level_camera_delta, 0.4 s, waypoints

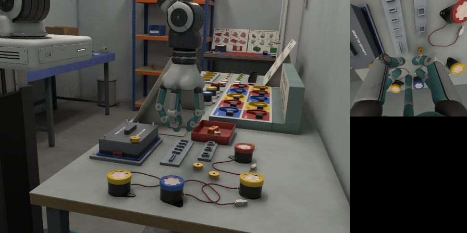R 24 250 815, 0 100 0, 21 0 -98, 36, tips 0 -26 147, 25 -8 146, 15 21 147, -15 21 146, -24 -8 147. Base. Camera 1168, 1 28 96, 100 -4 0

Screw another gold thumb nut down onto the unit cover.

R540527491501411500499t500500500i500500500m500500500r500500500l500500500
